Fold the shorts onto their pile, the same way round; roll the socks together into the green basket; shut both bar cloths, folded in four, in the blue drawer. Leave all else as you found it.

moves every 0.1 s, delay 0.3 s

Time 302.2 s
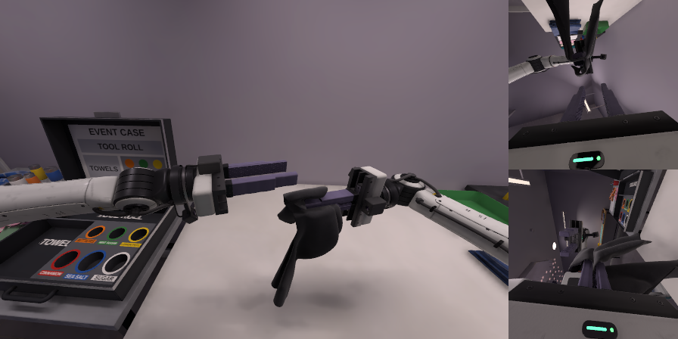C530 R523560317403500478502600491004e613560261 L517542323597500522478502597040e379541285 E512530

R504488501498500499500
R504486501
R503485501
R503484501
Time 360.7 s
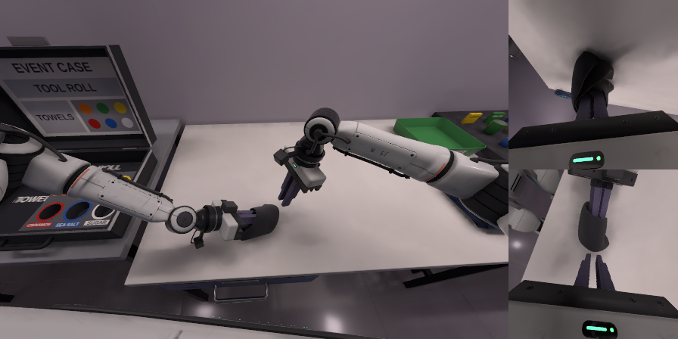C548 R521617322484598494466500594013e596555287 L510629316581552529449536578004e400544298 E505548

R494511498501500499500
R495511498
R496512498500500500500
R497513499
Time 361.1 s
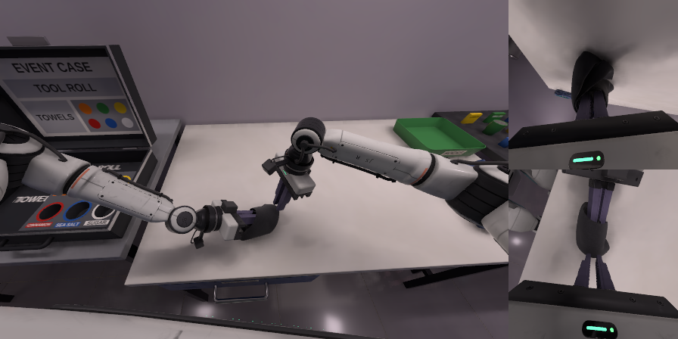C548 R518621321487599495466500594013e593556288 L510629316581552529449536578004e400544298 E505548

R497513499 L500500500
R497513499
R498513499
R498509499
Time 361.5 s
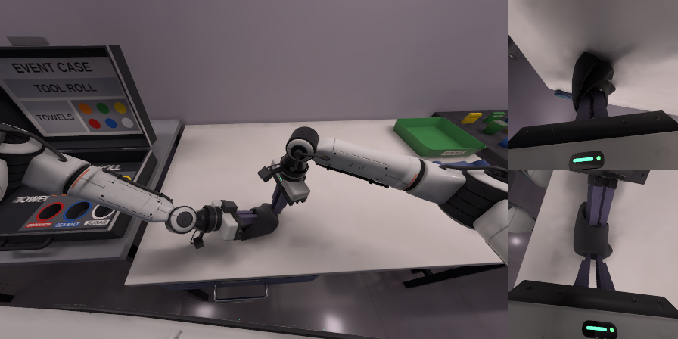C548 R516627320487599495466500594013e591559288 L509630316580552529448536578004e400544298 E505548

R498503499500500500500
hold
R498500499
hold
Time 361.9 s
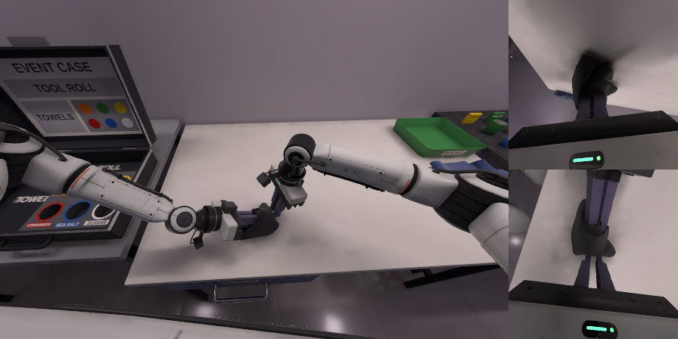C548 R516630320487599495466500594013e590560287 L509629315580552529448536578004e400544298 E505548

R498501499
R498502499
R498503499
R498503499
R498503499
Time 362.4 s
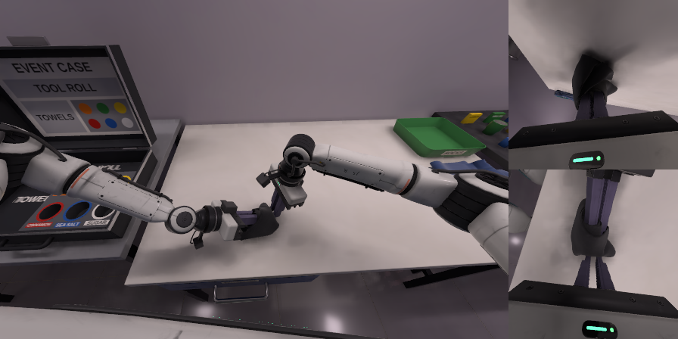C548 R516631320488599495466500594013e590560287 L509629315580552529449536578004e400544298 E505548

hold
R499502499
R499503499
R499503499
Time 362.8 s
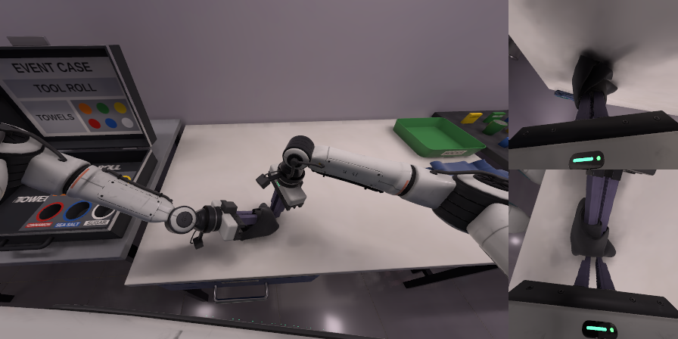C548 R516632320487599496466500594013e590561287 L509629315580552529449536578004e400544298 E505548

R499503499
R499503499
R499503499
R499503499
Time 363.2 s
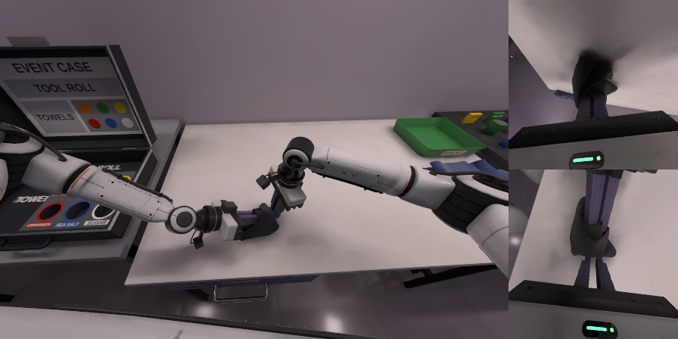C548 R516633320487599496466500594013e590561287 L510629315580552529449536578004e400544298 E505548

R499503499
R499503499
R499503500
hold
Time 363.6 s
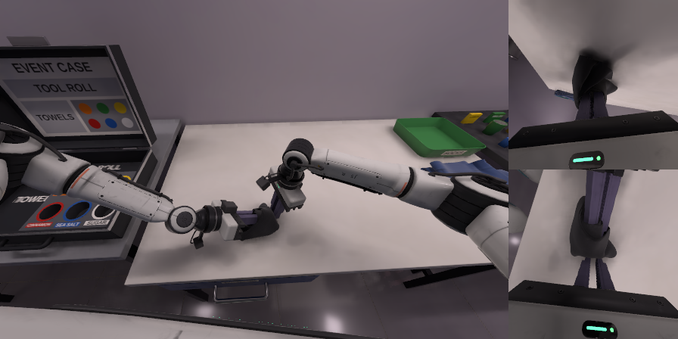C548 R516634320487599495466500594013e590562287 L510629315580552529449536578004e400544298 E505548

hold
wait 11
L501499500501500500510
L501499500501500500509
hold
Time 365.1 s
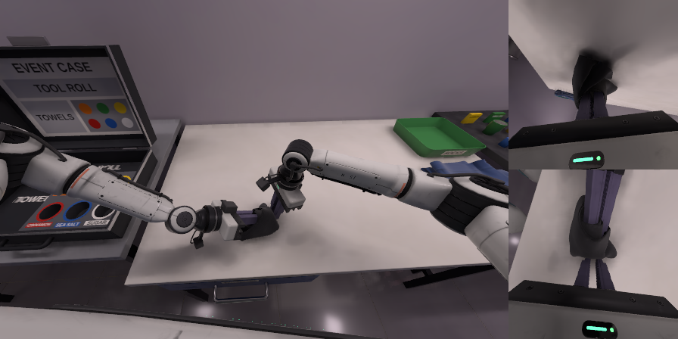C548 R515634320487599495466500594013e590562287 L510629316580552529449536578004e400544298 E505548

hold
hold
hold
hold
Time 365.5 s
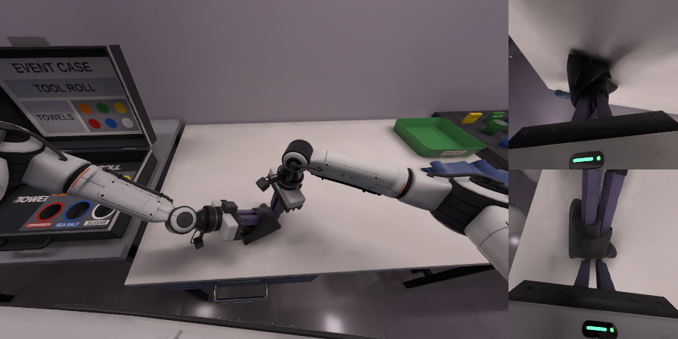C548 R515634320487599495466500594013e590562287 L510629316580552530448535578013e400543298 E505548

hold
L498499500
L496498499
L496497498
L496497498
L495497498
L495498498
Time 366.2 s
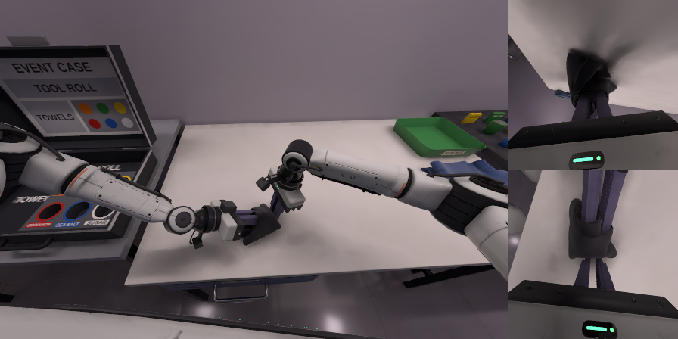C548 R515634320487599495466500594013e590562287 L509628315580552530448535578013e399543297 E505548

L495498499
L496497499
L498498499
hold
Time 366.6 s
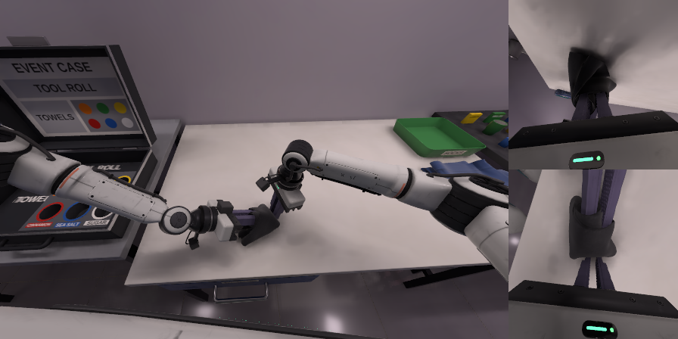C548 R515634320487599495466500594013e590562287 L507627315580552530448535578013e397542296 E505548

R500500500
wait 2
R502496501500500501500
R504492501499500503500
R505490502499500503500
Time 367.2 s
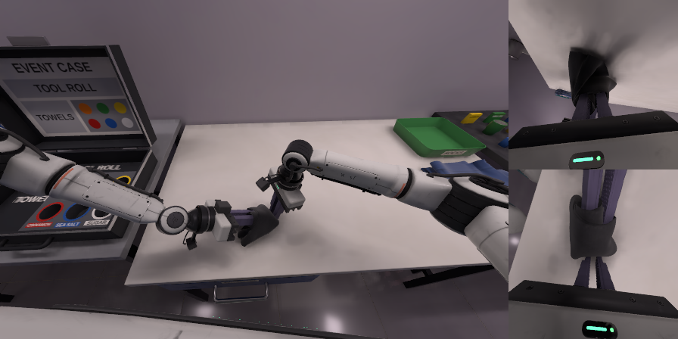C548 R515634320487599495466500594013e590562287 L506626314580552530449535578013e396541296 E505548

R506491502499500503500
R505491502499500503500
R505491502499500503500
R503494501
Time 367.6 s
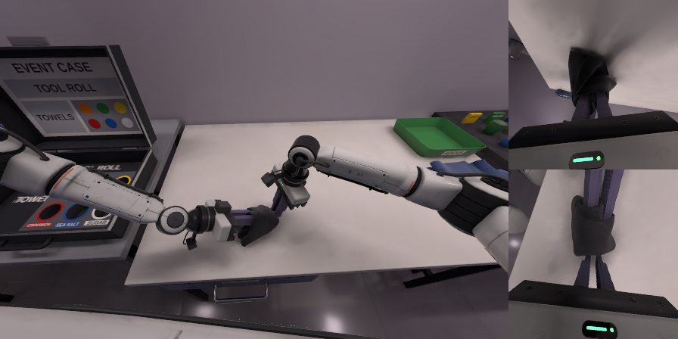C548 R517631320483598494466500594013e593561286 L506626314580552530449535578013e396541296 E505548

hold
hold
R500493500499500502540
R500486500498500505540
